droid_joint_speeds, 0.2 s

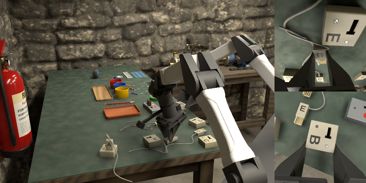R joints -10 47 75 55 57 101, 549 -256 870, 15 52 -84, 95 -32 -3, 56. L joints 32 46 69 61 71 -75, 446 42 844, -12 -31 -94, 95 -30 -2, 24. Camera -67 871 1357, 59 -74 -31, -79 -62 -3

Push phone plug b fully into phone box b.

[0.06, -0.38, 0.04, 0.12, 0.19, -0.04, 0.39, 0.00, -0.04, -0.52, 0.62, -0.01, 0.00, 0.81]
